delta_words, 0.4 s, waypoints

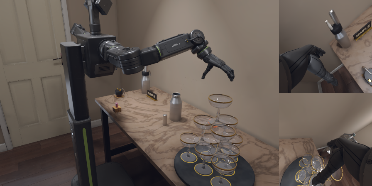R 340 271 877, 8 100 -1, 89 -8 -45, 81, tips 12 -20 98, 18 97 101, 3 100 99, -11 100 97, -24 101 75. L -171 443 1807, 0 100 0, -87 0 -49, 81, tips 13 10 103, 18 -89 104, 3 -90 105, -11 -90 102, -24 -88 86. Base. Camera 675, -1 35 94, 100 2 0

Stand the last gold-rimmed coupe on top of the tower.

R right 2 down 4 away 110 tipnear 1 ccw 11 tipleft 1t500500500i500503497m500499500r500500500l501496504 L right 0 tipaway 0
